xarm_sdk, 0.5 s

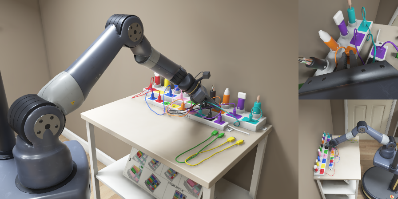R 735 201 49, 72 -30 -62, -39 -92 0, 11. Base. Camera 151 -653 481, 29 88 -37, 95 -31 0
arm.set_servo_cartesian([735.2, 201.4, 48.7, -179.7, -51.8, -23.2])
arm.set_gripper_position(83)
base.move(0.0, 0.0, 0.0)

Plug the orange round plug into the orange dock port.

arm.set_servo_cartesian([735.4, 200.9, 47.0, -179.4, -50.5, -22.9])
arm.set_gripper_position(175)
base.move(0.0, 0.1, 0.0)
